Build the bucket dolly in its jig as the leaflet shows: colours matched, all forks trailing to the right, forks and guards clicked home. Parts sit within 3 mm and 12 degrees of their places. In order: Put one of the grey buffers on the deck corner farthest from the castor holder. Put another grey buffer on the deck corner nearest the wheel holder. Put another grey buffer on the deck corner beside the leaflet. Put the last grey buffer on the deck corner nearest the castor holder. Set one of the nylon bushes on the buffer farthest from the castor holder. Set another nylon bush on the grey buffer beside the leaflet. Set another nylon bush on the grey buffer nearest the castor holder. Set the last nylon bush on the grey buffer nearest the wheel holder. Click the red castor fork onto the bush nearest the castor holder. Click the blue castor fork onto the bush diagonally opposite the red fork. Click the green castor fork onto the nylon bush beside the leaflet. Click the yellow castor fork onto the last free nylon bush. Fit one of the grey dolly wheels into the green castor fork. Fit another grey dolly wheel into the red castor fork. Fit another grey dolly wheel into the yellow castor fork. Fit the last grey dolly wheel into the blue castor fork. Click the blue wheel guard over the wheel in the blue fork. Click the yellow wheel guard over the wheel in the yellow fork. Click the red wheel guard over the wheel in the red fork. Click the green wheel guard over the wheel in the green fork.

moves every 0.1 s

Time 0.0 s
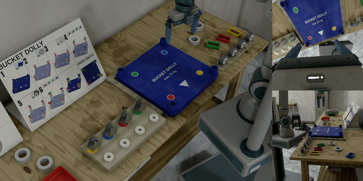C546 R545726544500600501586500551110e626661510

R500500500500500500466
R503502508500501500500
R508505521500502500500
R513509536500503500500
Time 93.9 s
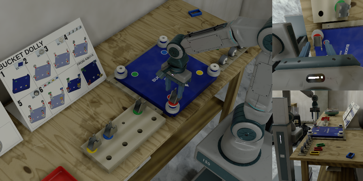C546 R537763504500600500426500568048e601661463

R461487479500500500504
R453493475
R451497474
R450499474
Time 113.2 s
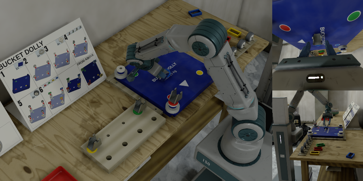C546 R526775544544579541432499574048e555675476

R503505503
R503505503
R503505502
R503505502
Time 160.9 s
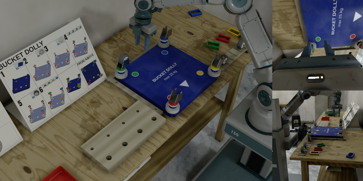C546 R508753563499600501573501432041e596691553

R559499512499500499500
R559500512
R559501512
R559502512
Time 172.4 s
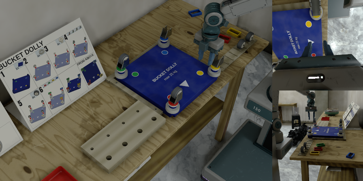C546 R575756543500600501574500432037e652662530

B441500500
B450500500
B461500500
B473500500
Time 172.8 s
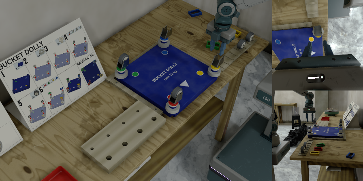C546 R588756558500600501574500432037e667662545

B486500500
hold
hold
hold
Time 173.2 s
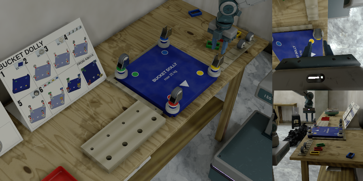C546 R589756559500600501574500433037e669662548

hold
R509501510500500500504
R518502521
R528502534
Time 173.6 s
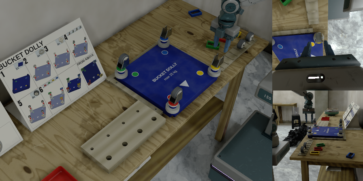C546 R593756564500600501574500432041e671662549

R532503539
R534505542
R535507542499500500500
R535508542
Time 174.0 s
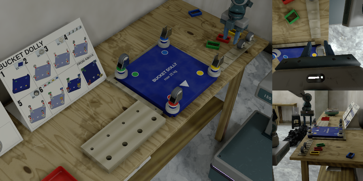C546 R607759581500600500574500432041e681661554

R535509542
R534511541
R534514540
R532518540
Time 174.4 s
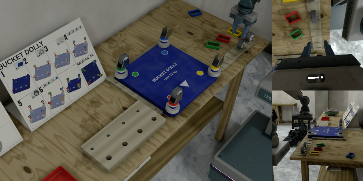C546 R619763596500600500574500432041e685662556

R531522538500501500500
R526528533
R521532525
R513528515
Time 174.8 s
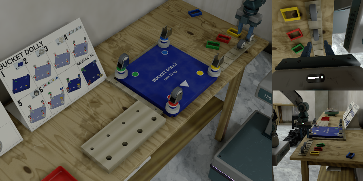C546 R631775610500600499573500432041e676662556

R506520507
R501510502
hold
hold
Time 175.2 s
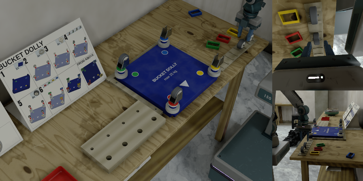C546 R632779611500600500573500432041e669662556

hold
hold
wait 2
R500499499
hold
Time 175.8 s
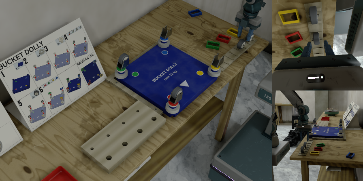C546 R632779611500600500573500432041e669662555

hold
hold
R499510502
R498518504501499500500
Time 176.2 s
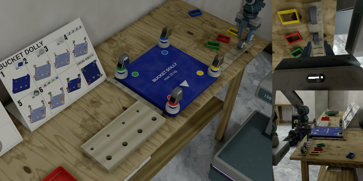C546 R632781611500600500573500432041e668663555

R498520504
R499515502
R501508500
hold
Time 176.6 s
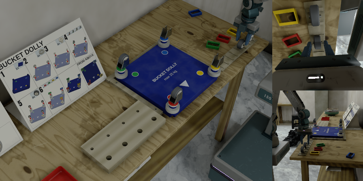C546 R631786612500600500574500433041e659665556

R500500500
R500500500500500500460
hold
hold
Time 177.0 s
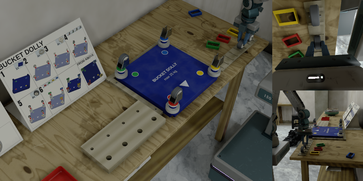C546 R631786612500600500574500433022e659665556

hold
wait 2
R499485499
R496469496
R490456487
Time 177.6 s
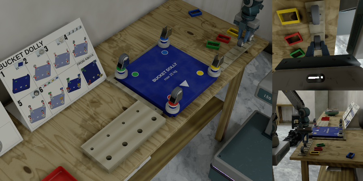C546 R630780611500600501574500433022e666663555

R484454478
R476457470
R472463464
R467470459
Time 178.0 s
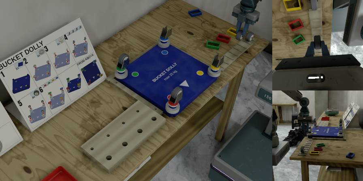C546 R622763600500600501574501432022e686662557

R465474457
R465479455499501500500
R464483454
R463487453
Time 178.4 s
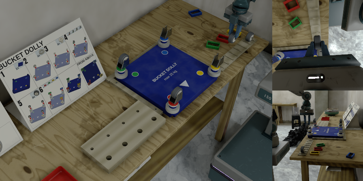C546 R608754582500600501573500432022e685661555

R463491454
R466497457
R471502463
R481507476
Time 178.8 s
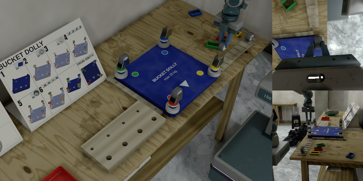C546 R594752565500600500573500432022e675662551

R491509489
R498506498
R500503500
hold
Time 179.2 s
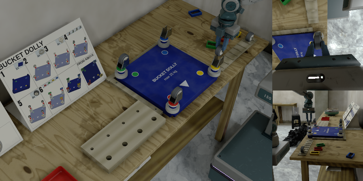C546 R592755562500600500573500432022e672662549

hold
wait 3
R501500499
R502501498
R501503497
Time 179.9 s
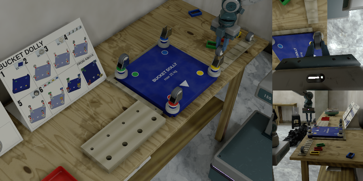C546 R592755562500600500573500432022e672662549

R500505498
R500506500
R500506501
R500505500
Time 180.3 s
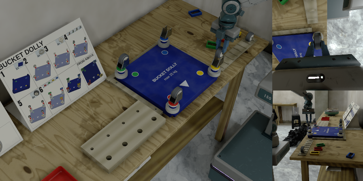C546 R592758561500600500573500432022e671662549

R500505500
R500506500
R500506500
R500506500
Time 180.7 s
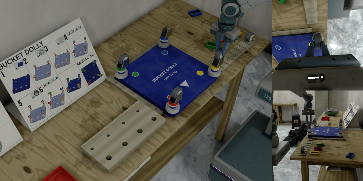C546 R592760561500600500573500432022e670662548

R501506500
R501506501
R500506500
R499506500
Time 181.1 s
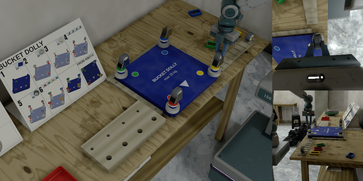C546 R592762561500600500573500432022e669662548

R500506500
R500506500
R500504500
R500502500
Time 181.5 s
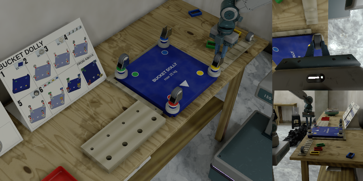C546 R592765561500600500573500432022e668662547

hold
hold
R500501500500500500515
hold
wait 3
